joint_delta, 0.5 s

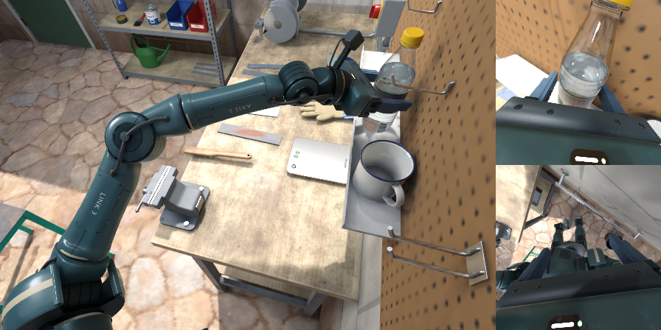R joints 166 33 -114 87 -29 115 -125, 284 -170 535, 0 0 -100, 0 -100 0, 110. L joints 127 27 -129 54 -50 22 -3, 763 225 470, 91 -29 -30, -31 -95 0, 75. Torso joints 464. Camera 326 -38 869, 22 53 -82, 87 -48 -8

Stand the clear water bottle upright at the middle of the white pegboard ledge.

R500499500499500500500500 L616682524760243541704500
